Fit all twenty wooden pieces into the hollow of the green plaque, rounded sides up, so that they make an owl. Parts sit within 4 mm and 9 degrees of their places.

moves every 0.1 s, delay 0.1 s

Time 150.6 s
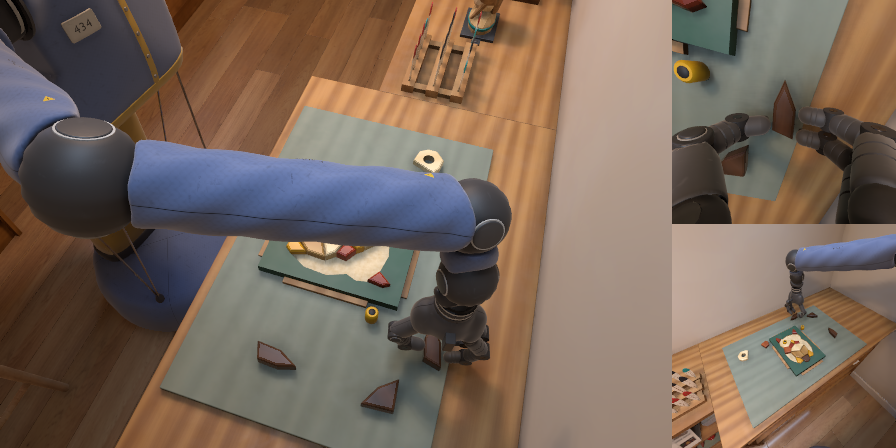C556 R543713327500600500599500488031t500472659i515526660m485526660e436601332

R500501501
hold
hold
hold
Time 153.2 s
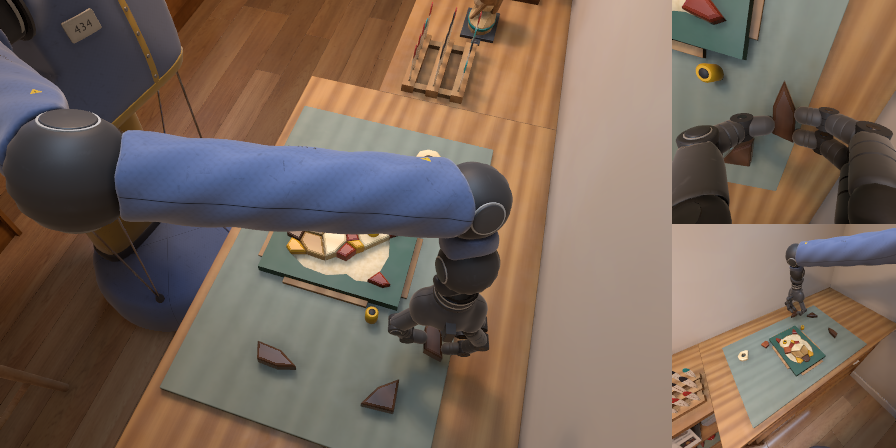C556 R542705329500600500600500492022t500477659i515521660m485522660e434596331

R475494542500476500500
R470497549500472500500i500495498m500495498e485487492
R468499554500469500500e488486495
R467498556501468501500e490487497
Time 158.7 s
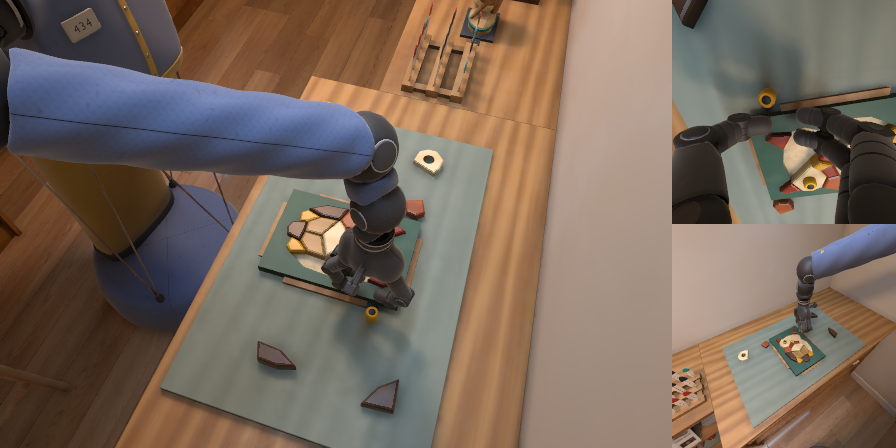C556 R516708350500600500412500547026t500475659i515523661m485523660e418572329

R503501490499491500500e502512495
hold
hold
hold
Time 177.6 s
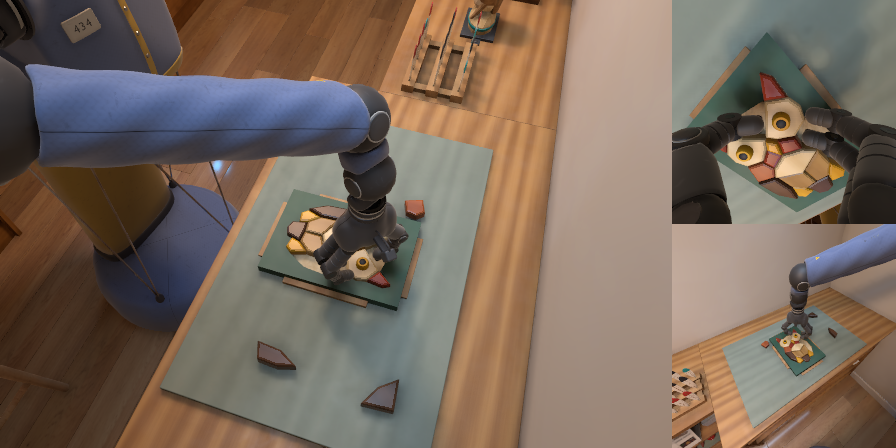C556 R513709367500600500409501459047t500464659i515534660m485534660e421576329

R501493488500528500500
R502496485500536500500
R502499481499543501500
R503499480499546501500e498516492
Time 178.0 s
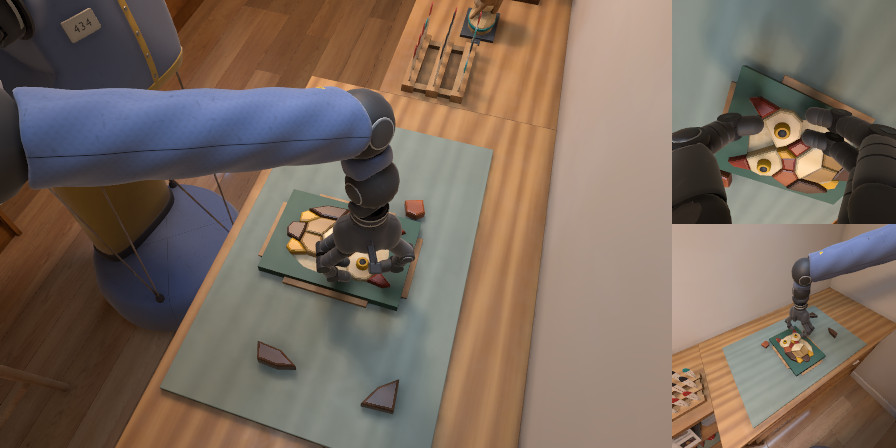C556 R514707361500600501400500502047t500464659i515534660m485534660e418580325

R503499480499547500500e497515492
R502498480499548500500e496510493
R503498480500548500500e497509494
R503498480500548500500e497512493
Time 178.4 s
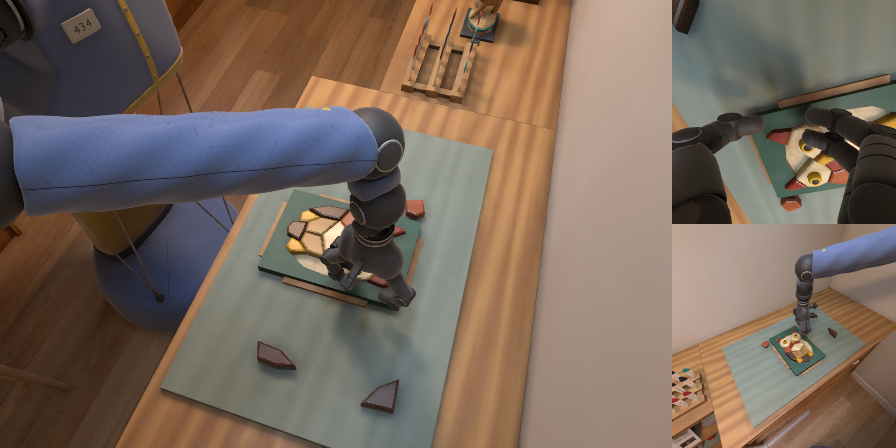C556 R515707352500600500424500565047t500464659i515534660m485534660e417585321

R503499480499548500500e497516492
R502499480499548500500e498517493
R502499480499547500500e498515494
R502499480500547500500e499509496
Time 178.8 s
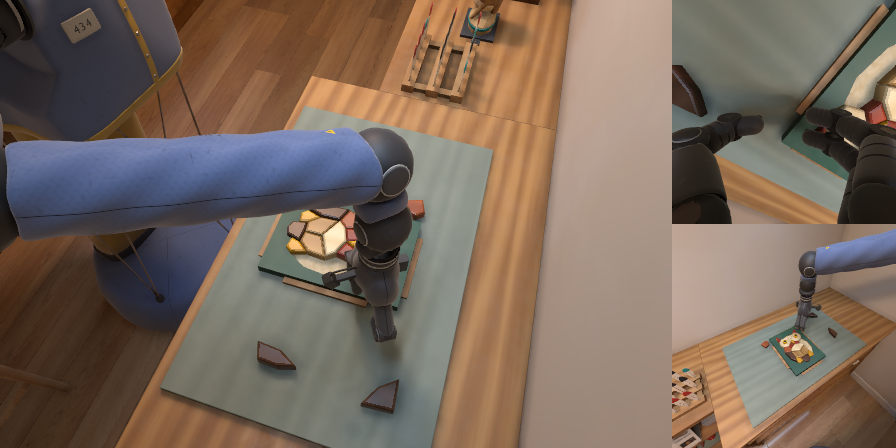C556 R517707343500600500484500599047t500464659i515534660m485534660e415590318

R503498480500547500500e501503499
R503498480499548500500e501499501
R503498480499548500500e501503500
R502498480499548500500e500507498
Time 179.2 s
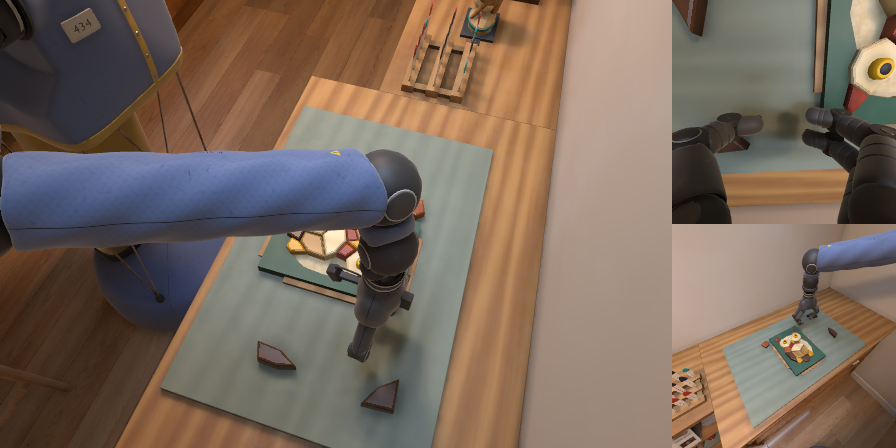C556 R518707334500600500551500586047t500464659i515534660m485534660e414591317

R502499479500548500500e501505499
R502499479500548500500e503505500
R503498480499548500500e502508499
R502498481499547500500e503506500
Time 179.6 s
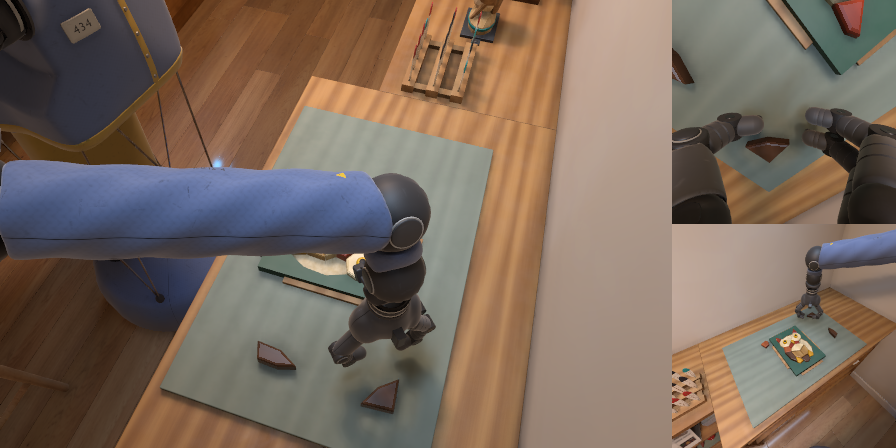C556 R519707325500600501594500533047t500464659i515534660m485534660e413592317

R503498480499547500500e503505501
R503498480500548500500e503510499
R503500480500548500500e504506501
R502501480499546500500e504506501
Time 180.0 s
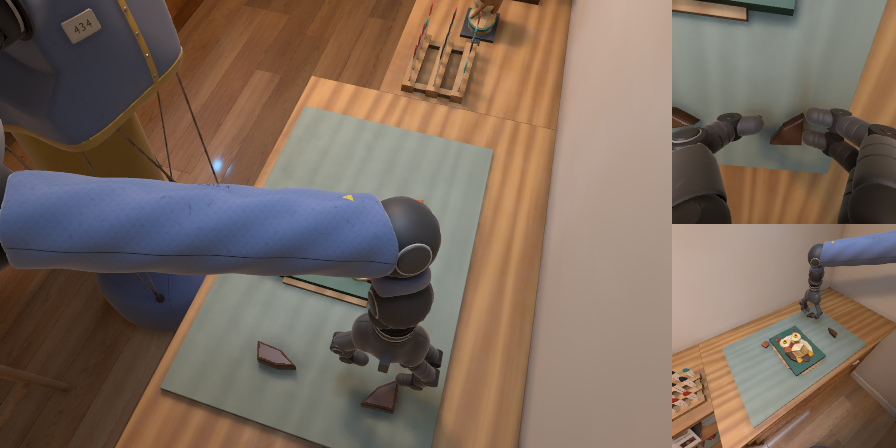C556 R521707316500600501594500465047t500464659i515534660m485534660e414594316

R502502483499541500500e504510500
R501504486499535500500e503515498
R501505490499525500500e504514499
R500503494499516500500e504511500
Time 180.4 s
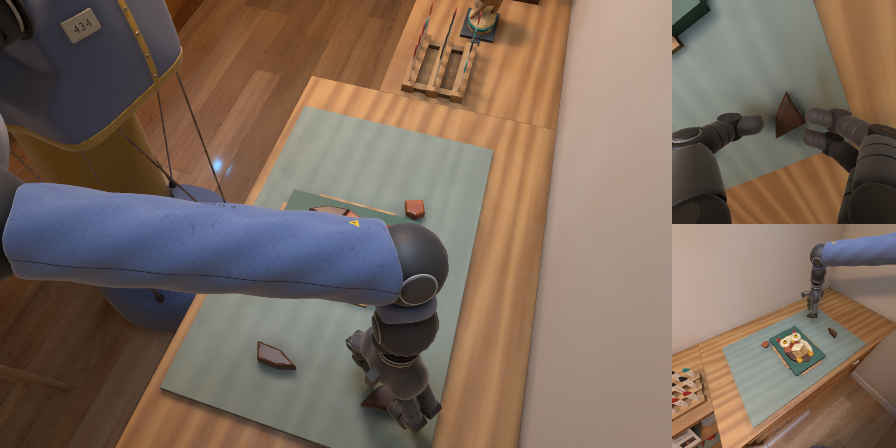C556 R521709309500600500561500421047t500464659i515534660m485534660e415597316

R500502498500508500500e504508501
hold
hold
Rm500499500
R498500501t500501500m500499499
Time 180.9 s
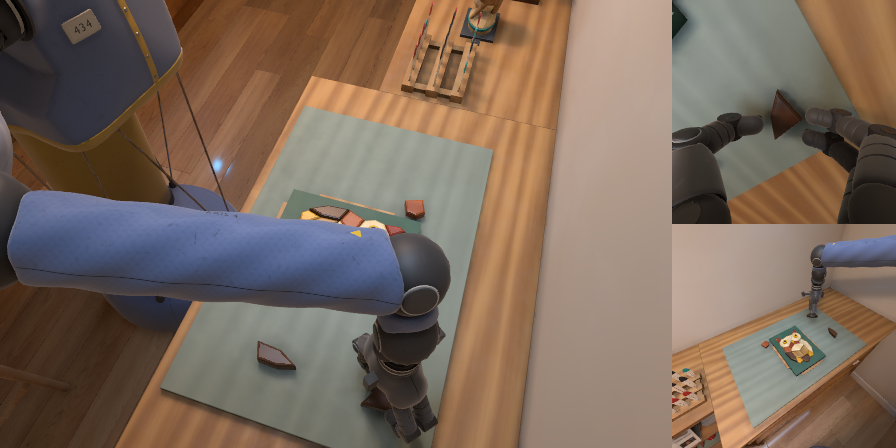C556 R522710307500600500552500415047t500464659i515534660m485534660e415599316

R498501501t500505499i500496499m500495498
R498504501t500500501i500499500m500499500
R499506501t500505498i500495498m500495499
R499507501499501500500t500502500i500498500m500499501
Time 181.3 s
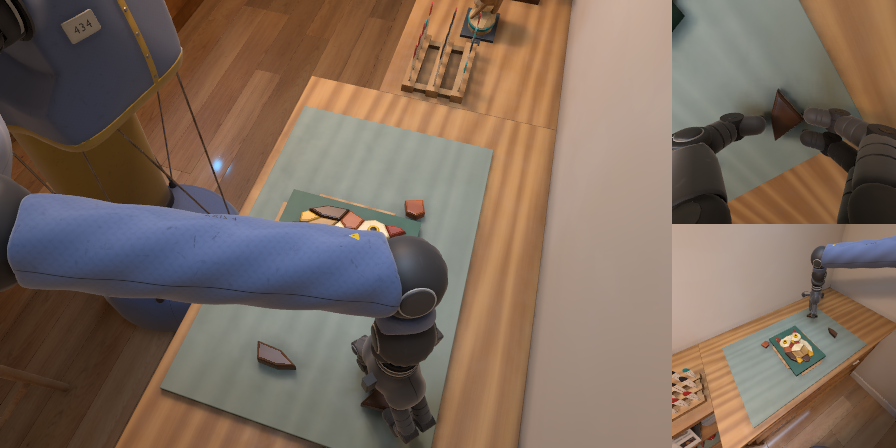C556 R521712307500600500552500415043t500467659i515532660m485531659e415600315

R499505501t500505498i500497499m500498499
R499503502t500500501i500499501m500500501
R499501502
hold
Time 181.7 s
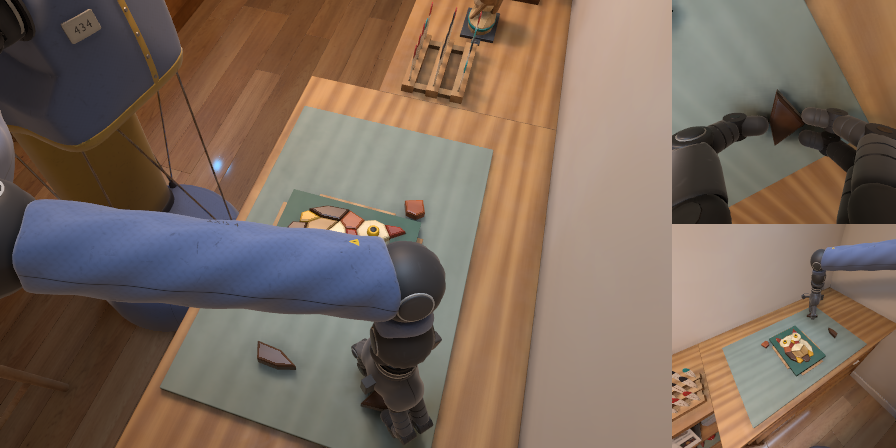C556 R521715307500600500552500414038t500470658i515530660m485530660e415601315

R500499501
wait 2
Rt500504500i500496500m500496500
Rt500505500i500495500m500495500
Ri500495500m500495500
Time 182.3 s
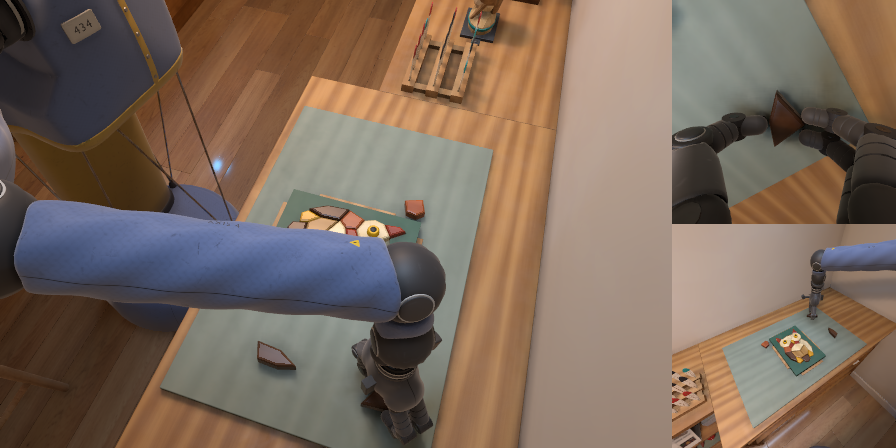C556 R521715307500600500552500414038t500469659i515529660m485529660e415602315

Rt500503500i500496500m500495500
Rt500498500i500499500m500499500
Rt500503498i500496498m500496498
Rt500509495i500492496m500492496
Rt500511495i500491496m500491496
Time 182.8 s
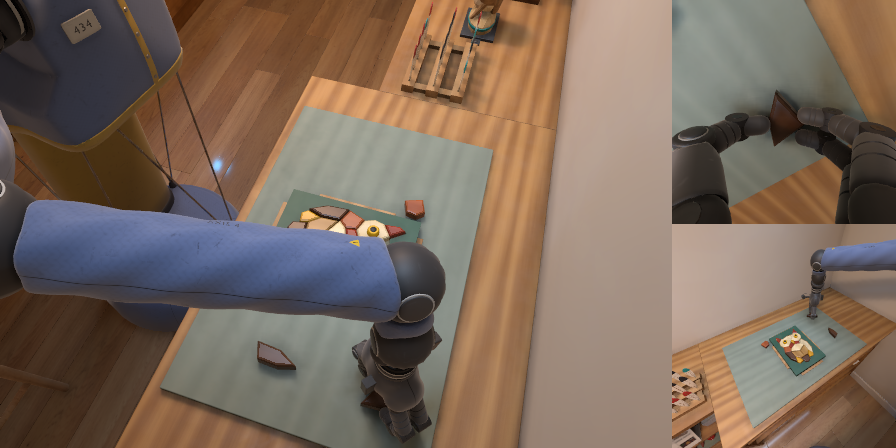C556 R521715307500600500552500414030t500472659i515525660m485525660e415602315

Rt500510495i500492496m500492496
R499496501t500511495i500491496m500491496
R499494501t500510496i500491497m500491497
R499492502t500509496i500492497m500492497
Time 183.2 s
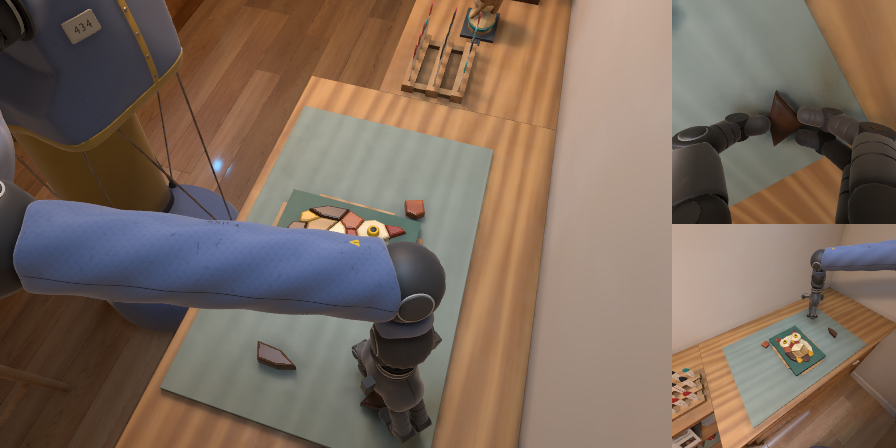C556 R521714307500600500552500414030t500472659i515525660m485525660e415602315

R500491502
R500493501t500508496i500493497m500493497
Rm500494497
Ri500494498m500494498
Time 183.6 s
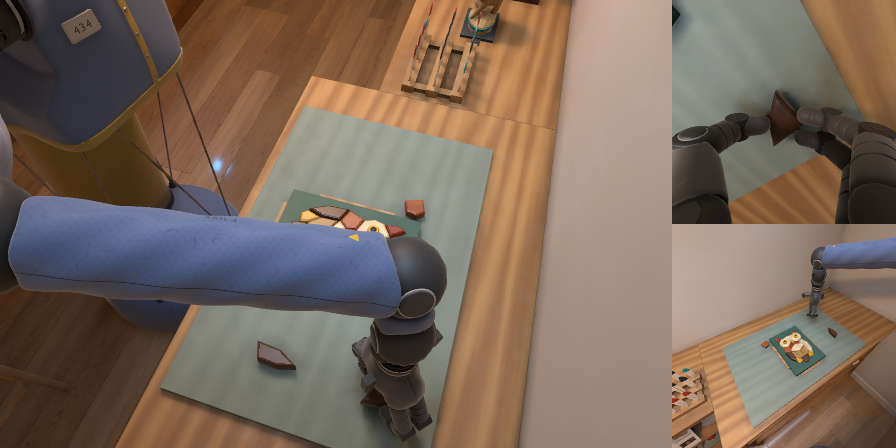C556 R521712307500600500552500414030t500472659i515524660m485524660e414601315

Rt500507497
R500497502i500495498
R500493502m500495498
R499489502500499500500t500506497
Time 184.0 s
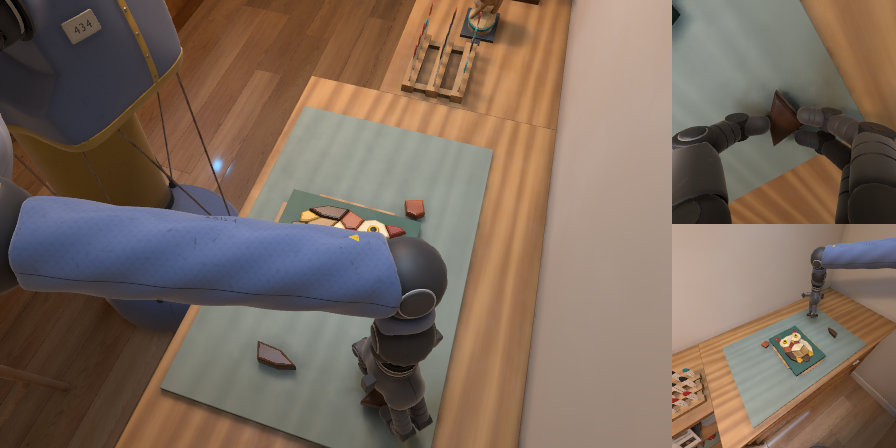C556 R521712307500600500552500414030t500472659i515524660m485524660e415600315

R499484503500497500500
R499481505500494500500
R500482510500487500500e503488505
R500486515500478500500e503489505
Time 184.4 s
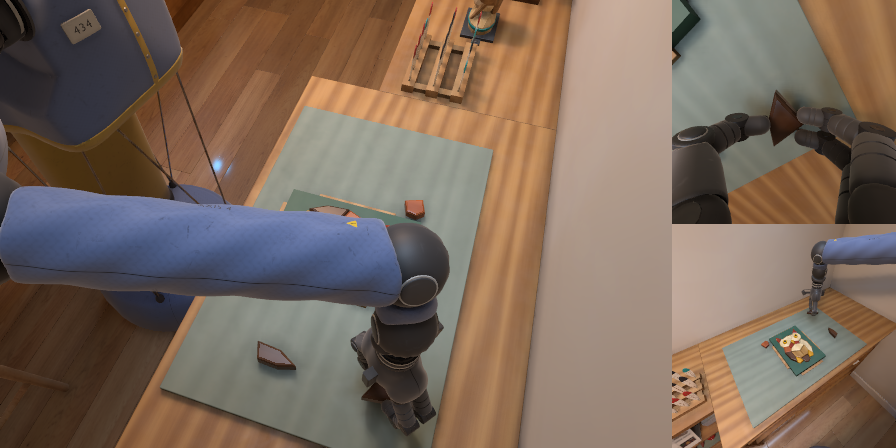C556 R521706308500600500557500418030t500472659i515524660m485524660e414598315

R500491521500469500500e504489506
R499497524500462500500e505491506
R500498528501457500500e505489507
R500498530501454500500e508488509
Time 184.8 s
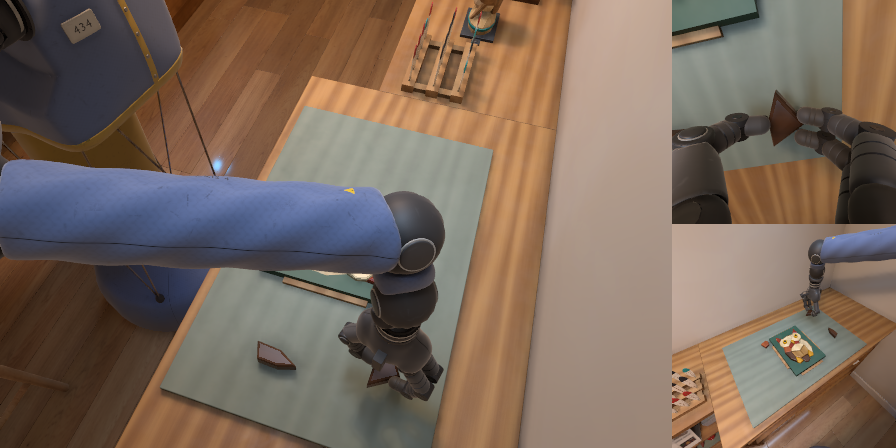C556 R521703317500600500589499454030t500472659i515524660m485524660e414591317

R500498530500454500500e508487510
R500498530500453500500
R499498530500453500500
R500499530500453500500e508488511
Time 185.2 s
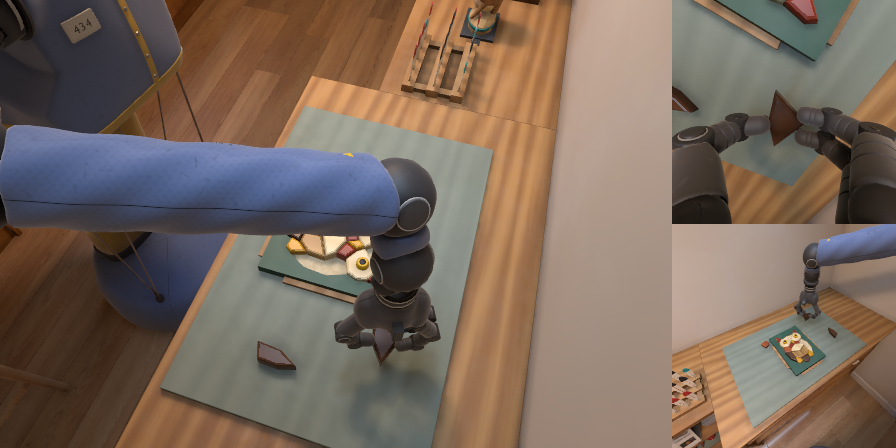C556 R521703329500600500598500519030t500472659i515524660m485524660e416585321

R500498530501453500500e509487512
R500498530501453500500e508497507
R500498531500453500500e507500505
R499500530500454500500e509499507
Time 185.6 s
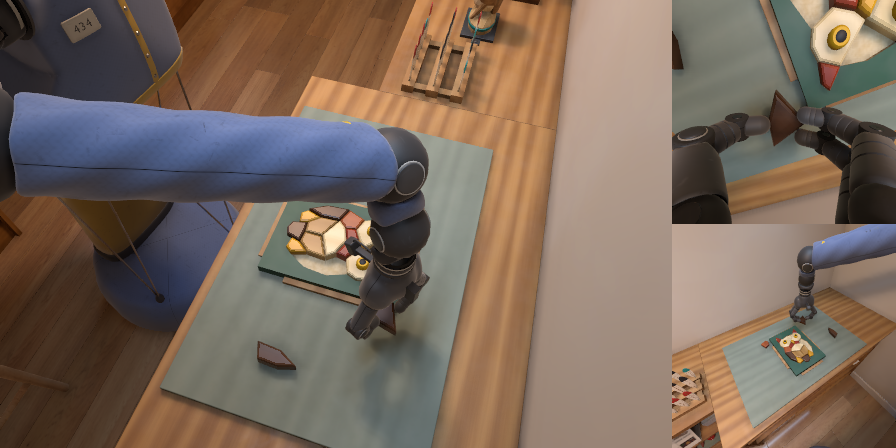C556 R522703341500600500564500577030t500472659i515524660m485524660e418580325

R500498530500454500500e508502505
R500498530501454500500
R500498530501453500500
R500497530500453500500e510496510
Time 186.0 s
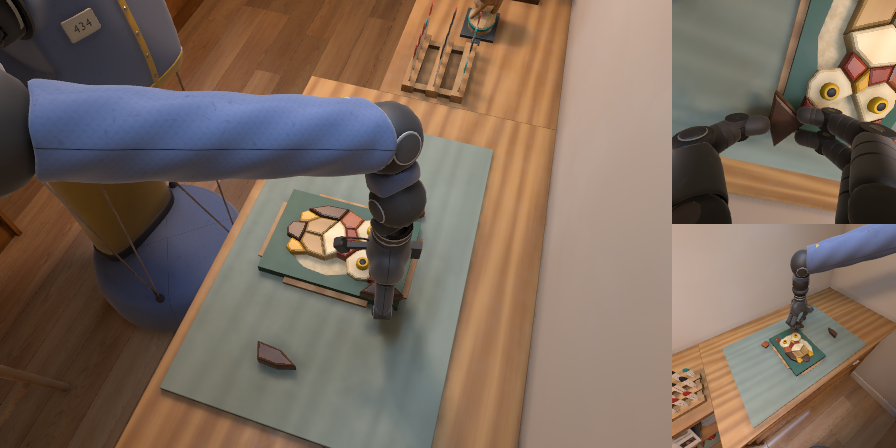C556 R522704353500600500502500600030t500472659i515524660m485524660e421579327

R500498531500453500500e510501508
R500499529500454500500
R500500529501454500500
R500500528500456500500
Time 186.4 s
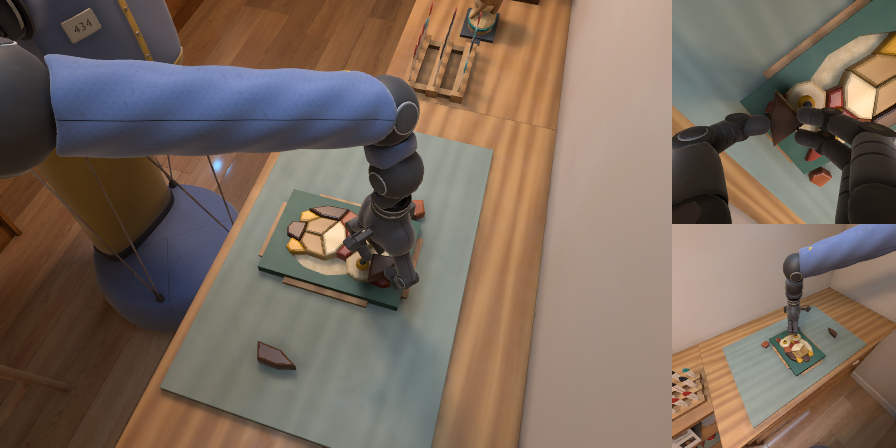C556 R522704365500600500438500579030t500472659i515524660m485524660e425576332

R500500524500463499500e508502506
R500501520500470499500e507507502
R499502513501479500500e505507501
R500500509501487500500
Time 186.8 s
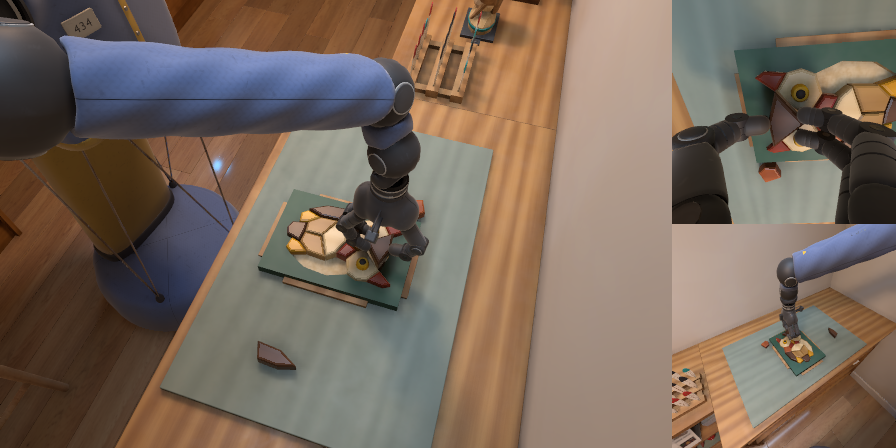C556 R522705374500600500408500539030t500472659i515524660m485524660e428575335

R499499505500494500500
hold
hold
hold
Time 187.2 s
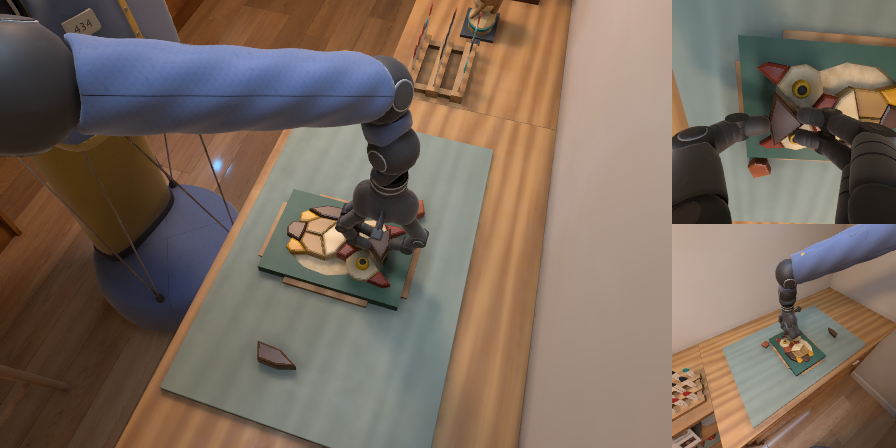C556 R522705375500600500405500531030t500472659i515524660m485524660e428574336

hold
R499499502
R499501502
R499503502
R499504501
R499504501
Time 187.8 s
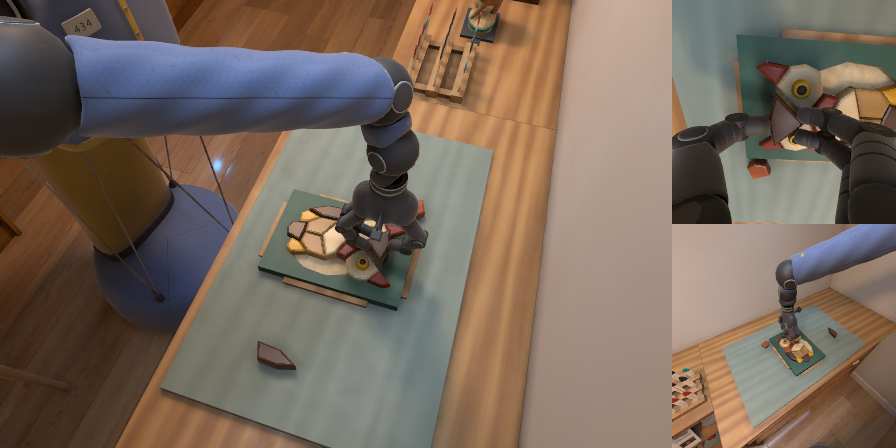C556 R522706376500600500405500531030t500472659i515524660m485524660e429575336

R500504501
R500505502
R499505502
R499505501
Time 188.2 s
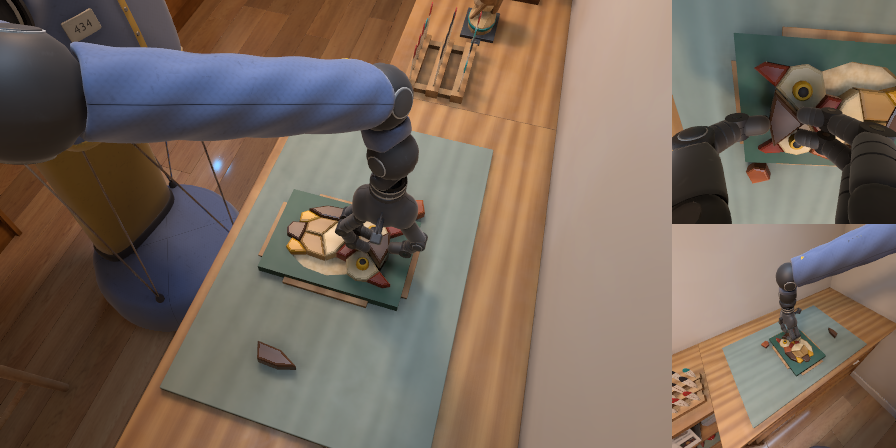C556 R522708376500600500405500531030t500472659i515524660m485524660e429576336

R500504501
R500504501
hold
hold
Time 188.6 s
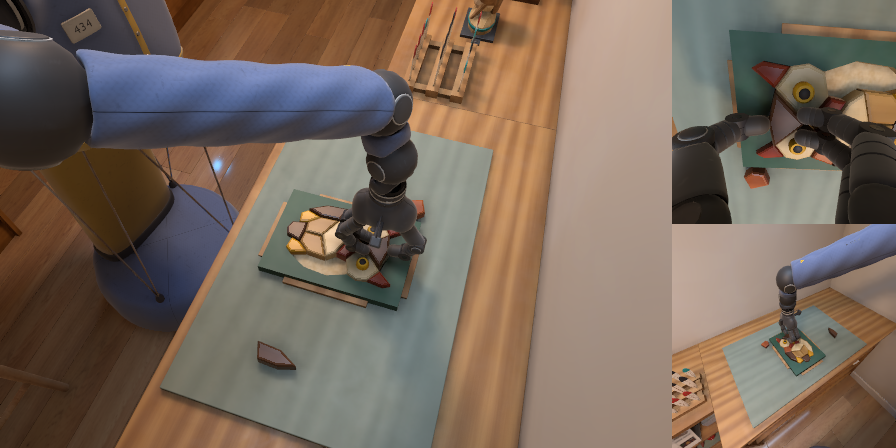C556 R522711376500600500405500531030t500472659i515524660m485524660e430578335

hold
Rt500504498i500497499m500497499
Rt500501500i500499500m500499500
Rt500498500i500501500m500501500
Rt500497500i500503500m500503500
Rt500495500i500505500m500505500
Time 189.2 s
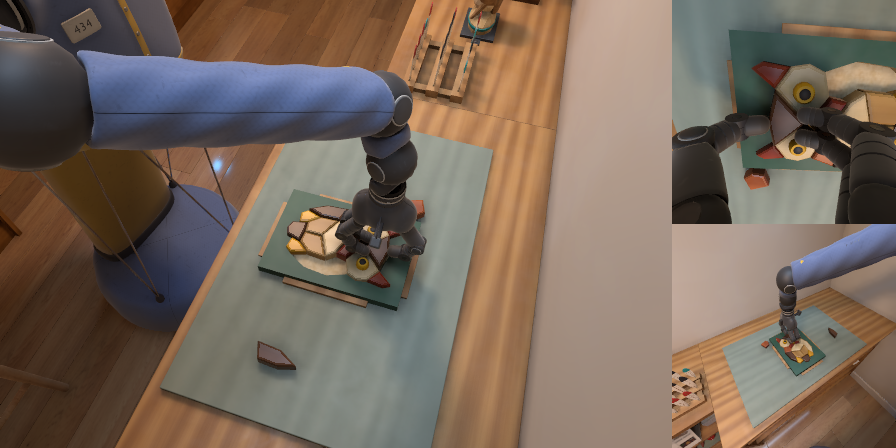C556 R522711375500600500405500531030t500472659i515524660m485525661e430578335

Rt500497500i500505500m500505500
hold
hold
hold
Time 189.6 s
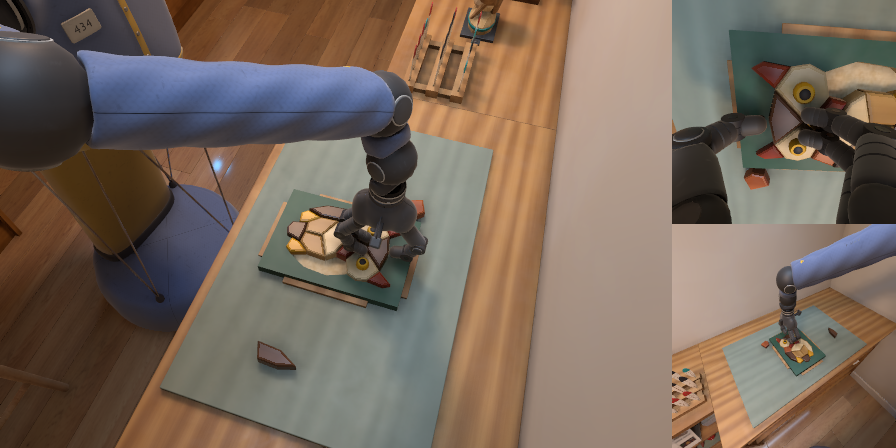C556 R522711375500600500405500531040t500468659i515530661m485530661e430578335

hold
R500496501
R500490501
R500487502500501500500
R500491503500504500500
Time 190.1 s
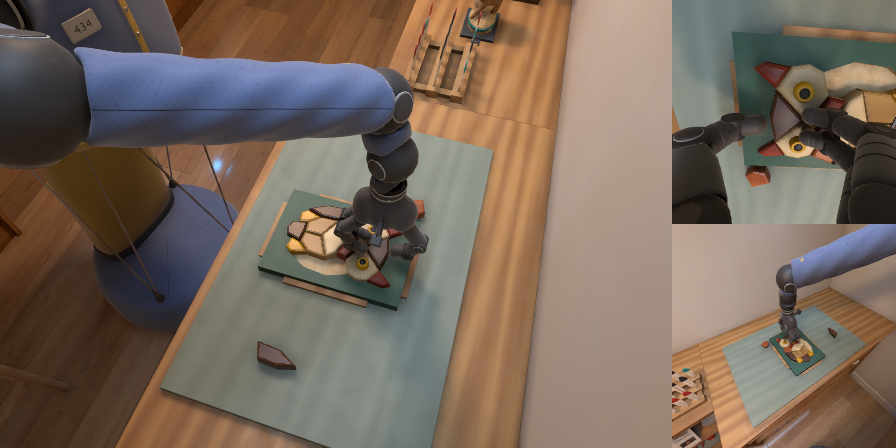C556 R522708375500600500405500531040t500468659i515530661m485530661e430577335

R502496505499509500500
R505498509499517500500
R508497513500526500500
R511497517500535500500e513512506
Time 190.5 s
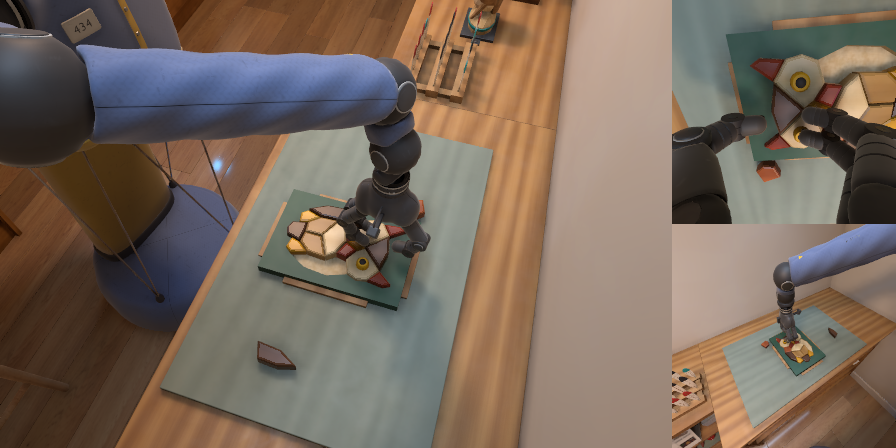C556 R523707378500600500412500548040t500468659i515530661m485530661e430578336

R513498520500542500500
R515499523500546500500
R514499522500548500500
R515499522500548500500e519519511
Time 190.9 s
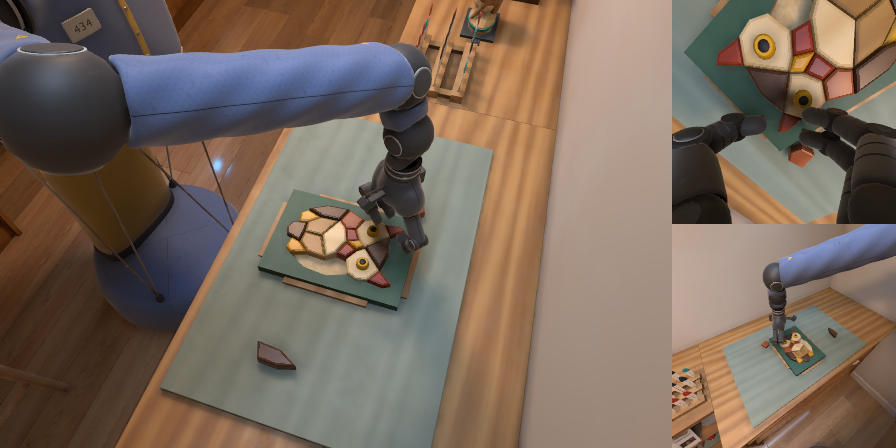C556 R529707386500600500456500590040t500468659i515530661m485530661e436583338

R515499523499548500500e519517513
R515499523500548500500e519518513
R514499522500548500500
R514501522500547500500
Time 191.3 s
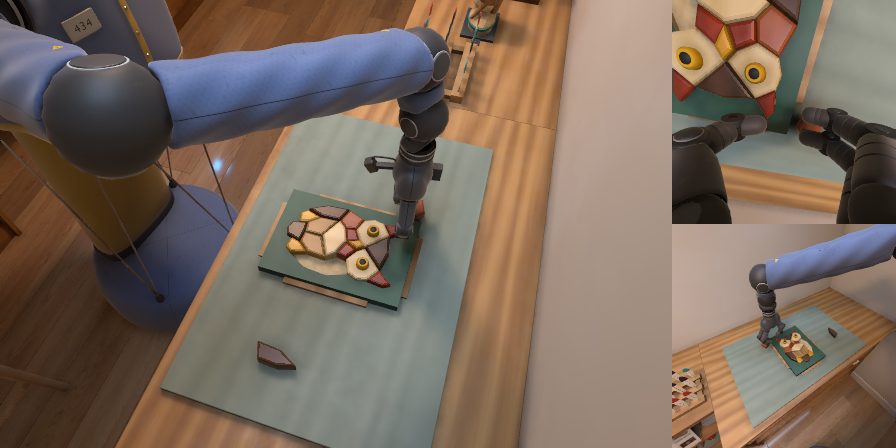C556 R536707395500600500524500597040t500468659i515530661m485530661e443590343

R513503520500543500500e516513515
R511505517500536500500e513498518
R508503513499527500500e510492517
R505503510499518499500e507494512
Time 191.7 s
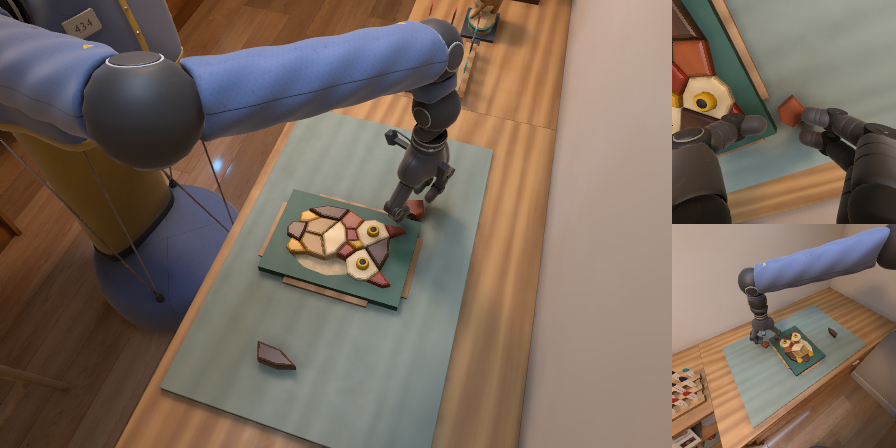C556 R541709402500600500574500568040t500468659i515530661m485530661e449594349

R502503505500510499500e504498506
hold
hold
R499498501500500500500
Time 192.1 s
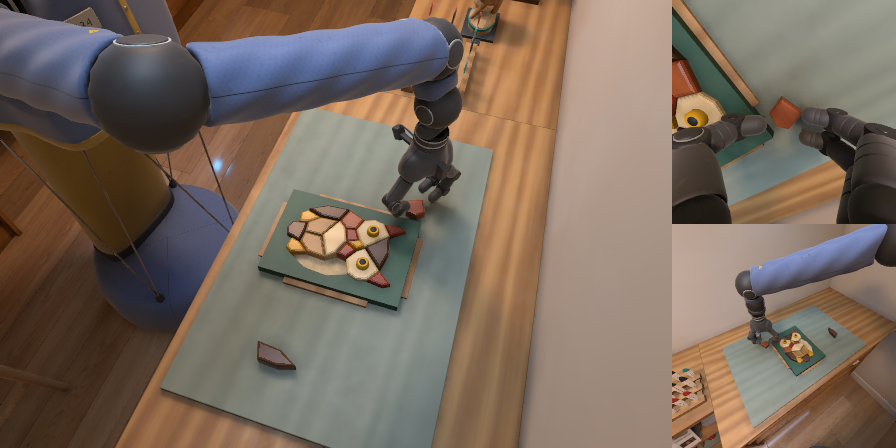C556 R542710404500600500582500558040t500468659i515530661m485530661e451592352

hold
R499499502
R499501502
R498504501
R498506501
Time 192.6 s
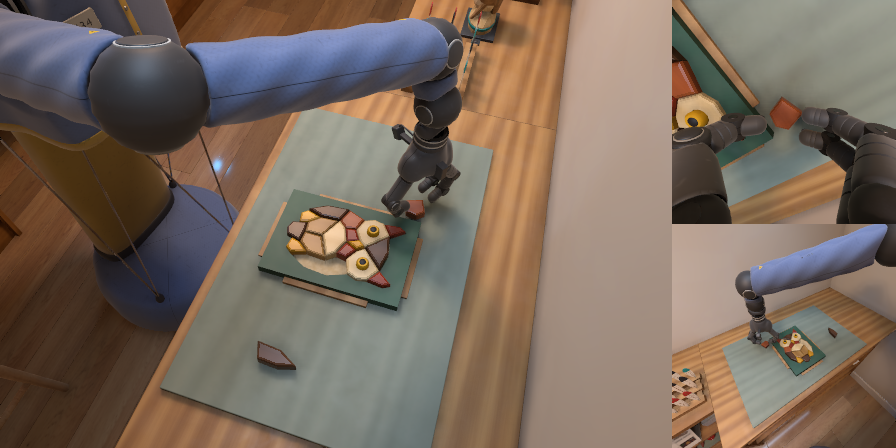C556 R542710404500600500582500558040t500468659i515530661m485530661e451592352

R499508501
R499508502
R499507502
R500504501
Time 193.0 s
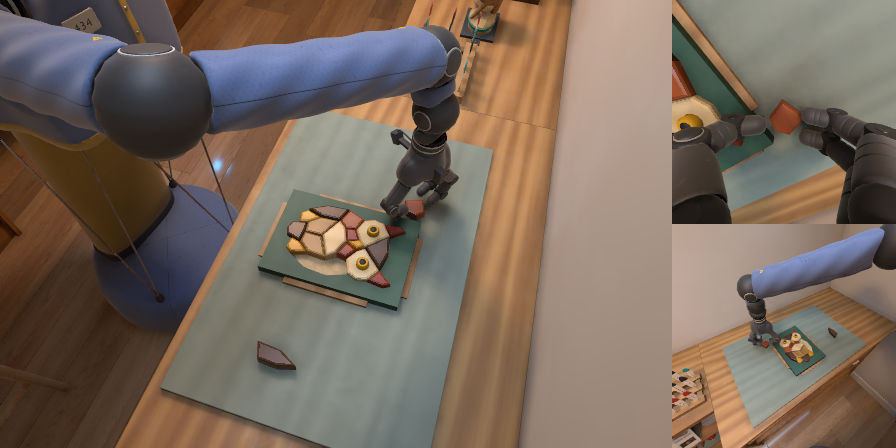C556 R542713404500600500582500558040t500468659i515530661m485530661e451594352

R500501501
Ri500501500
hold
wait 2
R500497501
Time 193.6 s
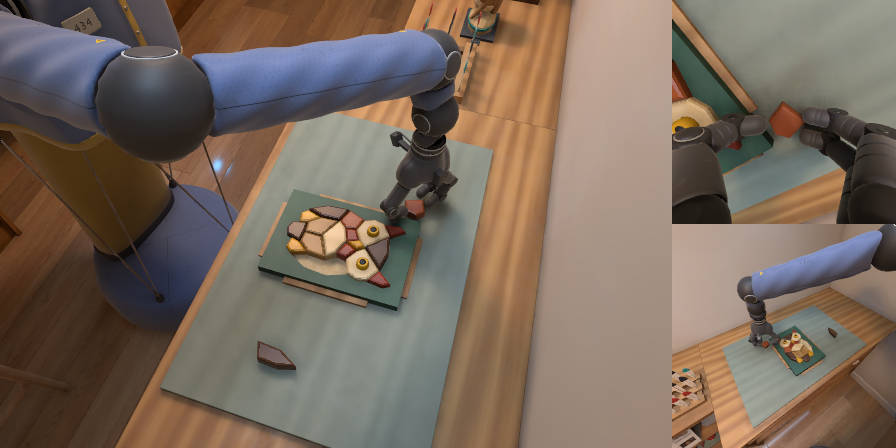C556 R542715404500600500582500558040t500468659i515531661m485530661e452595352

R500495501
R500492501
R499489501
R499489501
